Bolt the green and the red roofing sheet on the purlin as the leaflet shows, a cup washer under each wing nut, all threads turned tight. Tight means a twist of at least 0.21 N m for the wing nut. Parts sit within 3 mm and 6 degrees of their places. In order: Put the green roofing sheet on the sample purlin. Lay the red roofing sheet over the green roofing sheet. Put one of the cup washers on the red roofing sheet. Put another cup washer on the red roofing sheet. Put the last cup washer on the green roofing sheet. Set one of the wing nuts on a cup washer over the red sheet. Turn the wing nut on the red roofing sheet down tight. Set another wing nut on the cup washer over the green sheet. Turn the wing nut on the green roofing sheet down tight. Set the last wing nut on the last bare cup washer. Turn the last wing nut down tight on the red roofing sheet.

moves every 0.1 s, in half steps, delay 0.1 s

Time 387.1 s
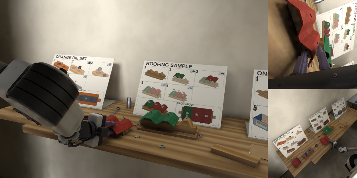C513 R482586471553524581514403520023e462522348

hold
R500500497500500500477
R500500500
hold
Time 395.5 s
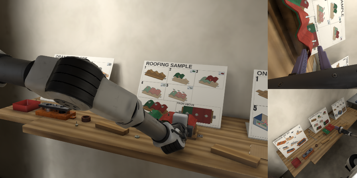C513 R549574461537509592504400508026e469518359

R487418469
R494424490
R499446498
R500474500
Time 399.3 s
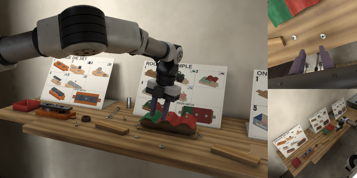C513 R525567450492599507587510451034e473495376

R525490486490476485500e501496507
R516492488491484489500e501500504
R509496495495492494500e500498503
hold
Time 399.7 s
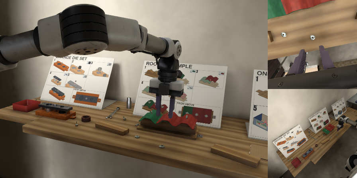C513 R528565448500600500593500463034e473495377

R500500500
hold
hold
R500526500500490500500
R500552500500478500500
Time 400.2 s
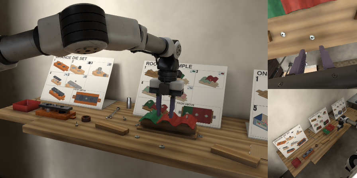C513 R529567448500600500594500465034e473495377

R498578501500472500500
R500586500500472500500
R497580500500476500500
R498562501500482500500
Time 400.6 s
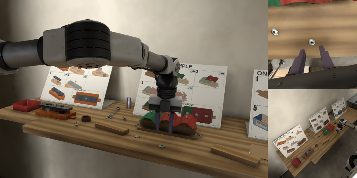C513 R528584448500600500599500484034e475504378

R500534500500490500500
hold
R500500500
hold
hold
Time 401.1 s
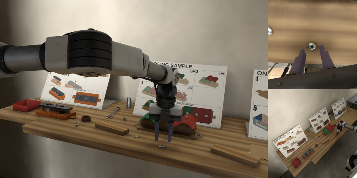C513 R528588448500600500599500488034e476507378

R500504500
R500508500
R500512500
R500512500
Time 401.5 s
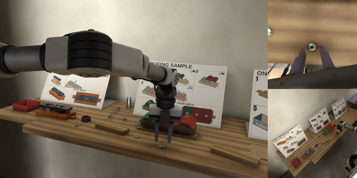C513 R528589448500600500599500488034e476508378

R497512500
R497512500
R499512498
R500512500
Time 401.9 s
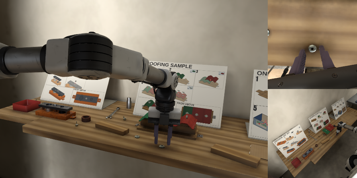C513 R528592448500600500599500488034e476509378

R500512500
R500512500
R500510500
R500510500
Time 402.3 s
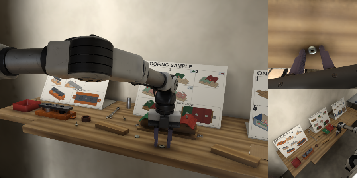C513 R528594448500600500599500488034e476510378

R500512500
R500500500
hold
hold
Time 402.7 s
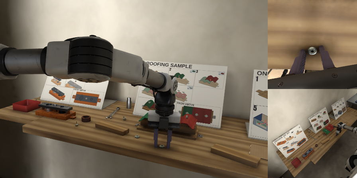C513 R528595448500600500599500488034e476510378

hold
hold
hold
R500500500500500500466
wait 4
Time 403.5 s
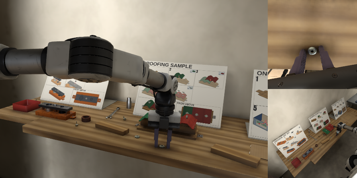C513 R528595448500600500599500488020e476510378

hold
hold
hold
R500474500
R500444500
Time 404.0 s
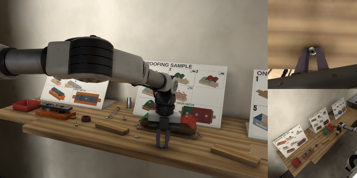C513 R528593448500600500599500488018e476509378

R500422500
R500416500
R500416500
R500422500
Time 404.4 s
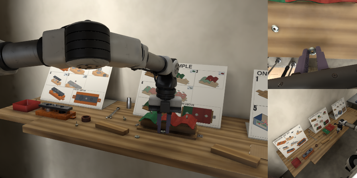C513 R528574448500600500599500488018e474500377

R500434500
R502450499
R500474500
R500490500
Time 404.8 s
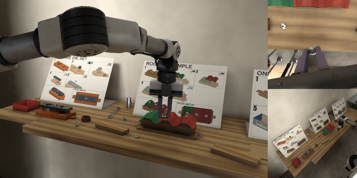C513 R528565448500600500599500488018e473495377

hold
hold
B501500500
B510499500
B525497500
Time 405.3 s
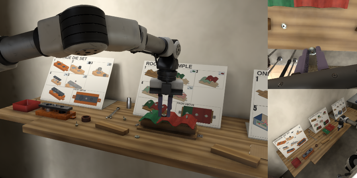C513 R528564449500600500599500488018e474495378

B539496500
B547495500
B545495500
B534496500
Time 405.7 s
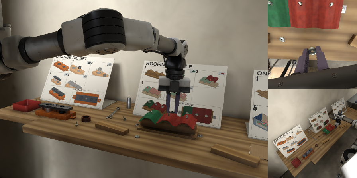C513 R540565464500600500599500488018e485495392

B517498500
hold
hold
hold
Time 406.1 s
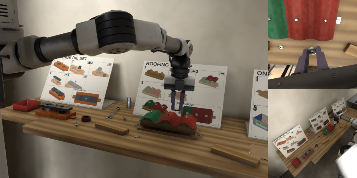C513 R542565467500600500599500488018e487495396

hold
R501502502
hold
hold
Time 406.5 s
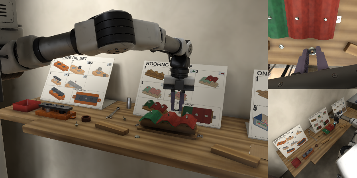C513 R542565467500600500599500488018e487495395

hold
R525494520
R551490540
R559496550
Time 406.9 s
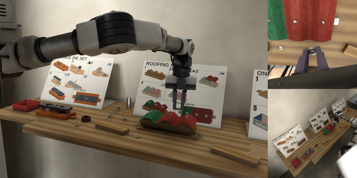C513 R547564471500600500599500488018e489497402

R552508545
R540516534
R527520522
R514516509
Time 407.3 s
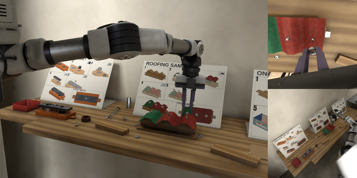C513 R556567478499600500599501488018e492502415

hold
hold
hold
hold
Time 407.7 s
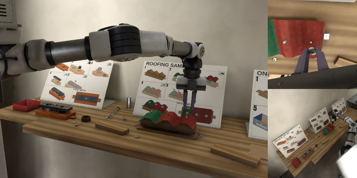C513 R556567478500600500599500488018e492502415

R500504503
R500508503
R500510503
R500510503
R498510504
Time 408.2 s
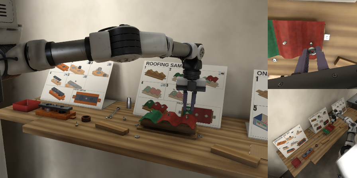C513 R556569479500600500599500488018e492503416

R500512506
R500512506
R498510504
R500510503
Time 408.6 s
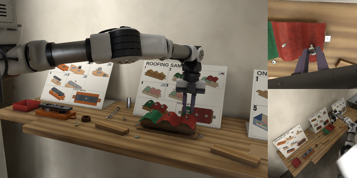C513 R556571480500600500599500488018e492504416

R500510503
R500510503
R500512503
R500512500
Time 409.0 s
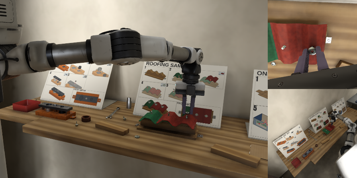C513 R556573480500600500599500488018e492506417

R500512500
R500510500
R500512500
R500516500
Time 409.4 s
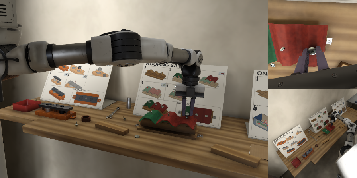C513 R556575481500600500599500488019e493506417

R500502500
hold
hold
hold
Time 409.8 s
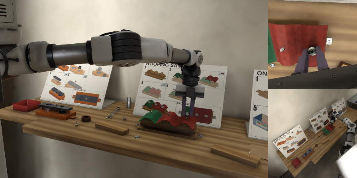C513 R556575481500600500599500488018e493506417

hold
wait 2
R499502498
R499504498
R500506500
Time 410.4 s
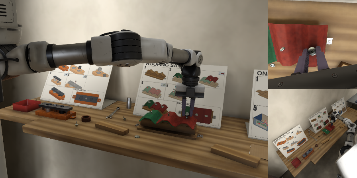C513 R556575480500600500599500488018e493506416

R501506502
R501506502
R501506502
hold
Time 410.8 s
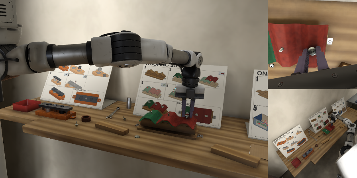C513 R556576480500600499599500488018e493507417

R501504502
hold
hold
R501502502
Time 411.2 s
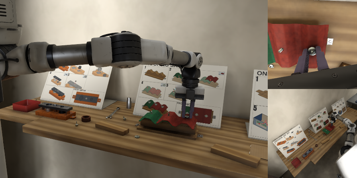C513 R556577480500600500599500488018e493507417

R501504502
R501504502
hold
R501502502
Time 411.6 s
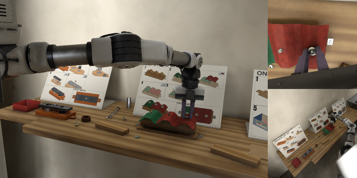C513 R556577480500600500599500488018e493507417

R501504502
hold
R501504502
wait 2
R501506502
hold
R500508500
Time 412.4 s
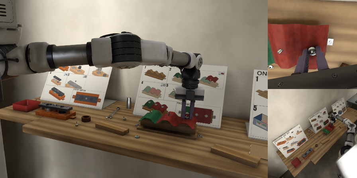C513 R556578480500600500599500488018e493508417

hold
R500506500
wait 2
R498506501
R500506503
R501506502
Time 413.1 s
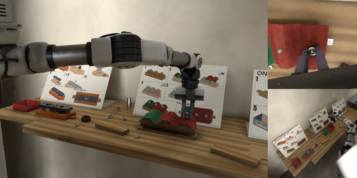C513 R556578480500600500599500488018e493508416

R503506500
hold
R502506499
hold
R499506498
hold
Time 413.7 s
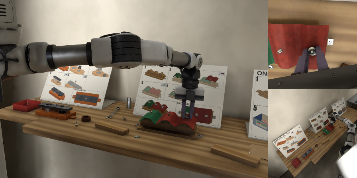C513 R556578480500600500599500488018e493508416

hold
R498506501
R497506503
hold
R500506503
R501506504
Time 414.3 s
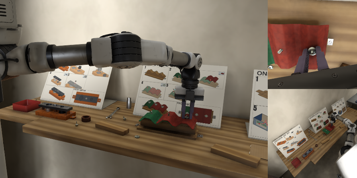C513 R556578480500600500599500488018e493508416

hold
R502506506
hold
R507506505
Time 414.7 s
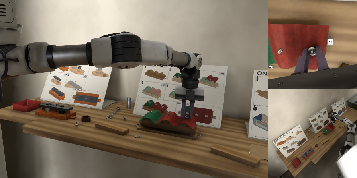C513 R556578480500600499599500488018e493508417

R505506503
R504506502
R500506500
R499506498
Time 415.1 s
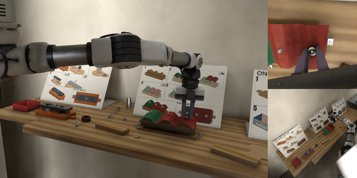C513 R556578480500600500599500488018e493508417

R497504497
R497506497
hold
hold
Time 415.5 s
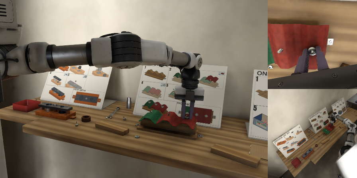C513 R556578480500600500599500488018e493507416

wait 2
R499506496
hold
R498506494
R496506493
R495506491
R494506490
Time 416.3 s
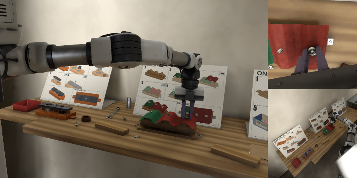C513 R556578480501600501599499488018e493507415

R496506493498500501500
R499506496498500501500
R500506497500500500500
R502506499
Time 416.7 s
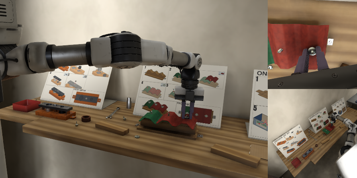C513 R556578480501600501599499488018e493507415

R503502500
R503500500
hold
R501502502
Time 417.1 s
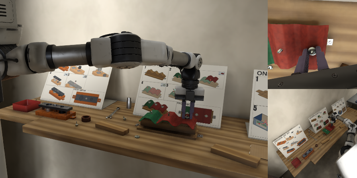C513 R556578480501600501599499488018e493507415

R501504502
hold
R501506502
R498506501
hold
R497506503
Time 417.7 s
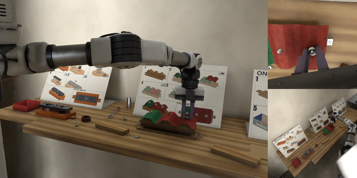C513 R556578480501600501599499488018e493507415

hold
R495506504
R494506505
R494506505
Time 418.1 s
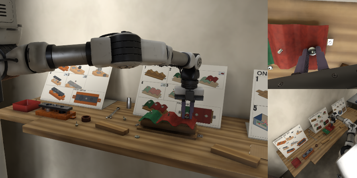C513 R556578480502600501599498488018e493507415

hold
R494506508
R492506512
hold
R495506512
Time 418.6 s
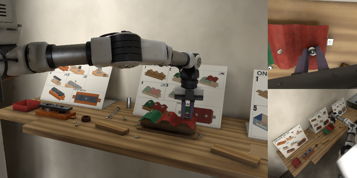C513 R556578480502600500599498488018e493507415

R498506510
R500506506500498500500
R500506506
R500504503
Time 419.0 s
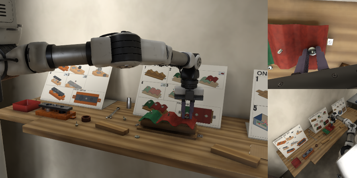C513 R556578480502600499599498488018e493507416

R498500501
R500500500500500500500
R499502498
hold
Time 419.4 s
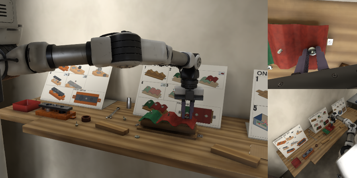C513 R556578480502600500599498488018e493507415

R499504498
R502506499
R507506499
R511506498
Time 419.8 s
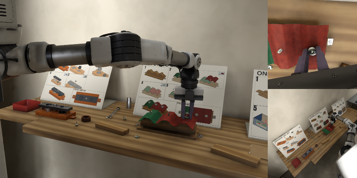C513 R556578480502600500599498488018e493507416

R509506495
R509506495
R509504495
R506502495499502498500
R505500496
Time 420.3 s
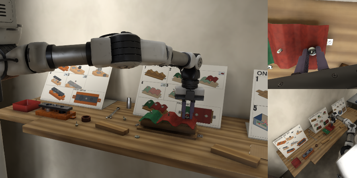C513 R556578480501600500599499488018e493508416

R502498496
R499500496
R497504497
hold
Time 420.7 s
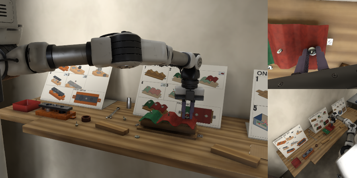C513 R556578480502600500599498488018e493507415

R500506497
R499508498
R500506500
hold
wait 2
